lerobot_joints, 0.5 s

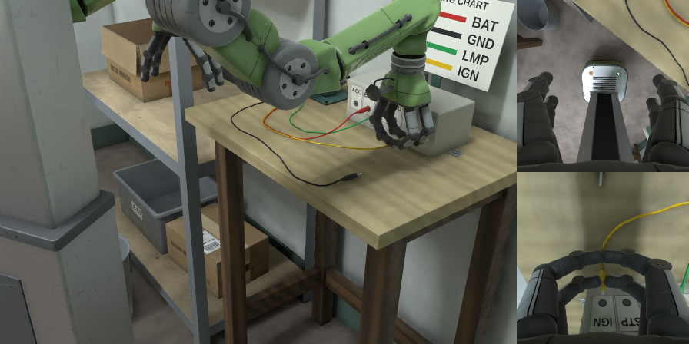R joints 29 -2 36 70 132 131 46, 451 -405 887, 0 0 -100, 54 84 0, 0, tips 18 -6 130, 18 6 130, -18 8 129, -18 -10 129. L joints -29 -36 87 59 126 141 -115, 389 23 987, 0 0 -100, 0 -100 0, 126, tips 18 74 147, 18 -74 147, -18 -74 147, -18 74 147. Torso joints 802. Base. Camera -564 -554 1376, 80 35 -48, 39 -92 -1
{"right_j1.pos": 29.1, "right_j2.pos": -2.0, "right_j3.pos": 36.2, "right_j4.pos": 69.7, "right_j5.pos": 132.4, "right_j6.pos": 130.8, "right_j7.pos": 45.8, "right_grip.pos": 0, "right_thumb_x.pos": 18.2, "right_thumb_y.pos": -6.2, "right_thumb_z.pos": 129.9, "right_index_x.pos": 18.4, "right_index_y.pos": 5.8, "right_index_z.pos": 130.0, "right_middle_x.pos": -18.4, "right_middle_y.pos": 8.4, "right_middle_z.pos": 129.2, "right_ring_x.pos": -18.4, "right_ring_y.pos": -9.8, "right_ring_z.pos": 129.2, "left_j1.pos": -29.4, "left_j2.pos": -36.5, "left_j3.pos": 86.6, "left_j4.pos": 59.1, "left_j5.pos": 125.7, "left_j6.pos": 140.5, "left_j7.pos": -115.0, "left_grip.pos": 100, "left_thumb_x.pos": 18.4, "left_thumb_y.pos": 74.0, "left_thumb_z.pos": 146.6, "left_index_x.pos": 18.4, "left_index_y.pos": -74.1, "left_index_z.pos": 146.5, "left_middle_x.pos": -18.4, "left_middle_y.pos": -74.1, "left_middle_z.pos": 146.5, "left_ring_x.pos": -18.4, "left_ring_y.pos": 74.1, "left_ring_z.pos": 146.5, "t1.pos": 802.3, "forward.pos": 0.0, "left.pos": 0.0, "turn_left.pos": 0.0}

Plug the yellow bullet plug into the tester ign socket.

{"right_j1.pos": 29.3, "right_j2.pos": 0.2, "right_j3.pos": 34.9, "right_j4.pos": 68.2, "right_j5.pos": 133.2, "right_j6.pos": 129.3, "right_j7.pos": 46.6, "right_grip.pos": 0, "right_thumb_x.pos": 18.3, "right_thumb_y.pos": 11.7, "right_thumb_z.pos": 115.7, "right_index_x.pos": 18.4, "right_index_y.pos": -21.8, "right_index_z.pos": 106.7, "right_middle_x.pos": -18.4, "right_middle_y.pos": -17.0, "right_middle_z.pos": 108.7, "right_ring_x.pos": -18.4, "right_ring_y.pos": 15.8, "right_ring_z.pos": 109.5, "left_j1.pos": -29.4, "left_j2.pos": -36.5, "left_j3.pos": 86.6, "left_j4.pos": 59.1, "left_j5.pos": 125.6, "left_j6.pos": 140.5, "left_j7.pos": -115.0, "left_grip.pos": 100, "left_thumb_x.pos": 18.4, "left_thumb_y.pos": 74.0, "left_thumb_z.pos": 146.6, "left_index_x.pos": 18.4, "left_index_y.pos": -74.1, "left_index_z.pos": 146.5, "left_middle_x.pos": -18.4, "left_middle_y.pos": -74.1, "left_middle_z.pos": 146.5, "left_ring_x.pos": -18.4, "left_ring_y.pos": 74.1, "left_ring_z.pos": 146.5, "t1.pos": 802.3, "forward.pos": 0.0, "left.pos": 0.0, "turn_left.pos": 0.0}
